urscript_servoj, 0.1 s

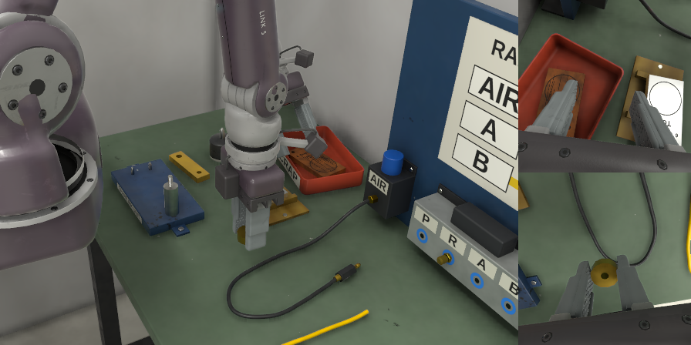R joints -23 23 58 88 2 11 -160, 347 -63 872, 0 1 -100, 2 -100 -1, 30. L joints 12 69 15 70 62 45 37, 542 149 854, 14 -61 -78, -98 -21 -1, 63. Torso joints 798. Base. Camera 44 -676 1424, 38 74 -55, 90 -44 3
servoj([-0.4097, 0.4094, 1.0142, 1.5288, 0.0303, 0.1859, -2.7858]) # right
rq_move(173) # right
servoj([0.2089, 1.2103, 0.2588, 1.2214, 1.0796, 0.7825, 0.6525]) # left
rq_move(83) # left
set_torso([0.798])
set_base([0.000, 0.000, 0.0000])

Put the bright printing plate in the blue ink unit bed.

servoj([-0.4095, 0.4079, 1.0143, 1.5299, 0.0301, 0.1853, -2.7858]) # right
rq_move(255) # right
servoj([0.1989, 1.0713, 0.3978, 1.3871, 1.2384, 0.7286, 0.4344]) # left
rq_move(65) # left
set_base([0.000, 0.000, -0.0001])
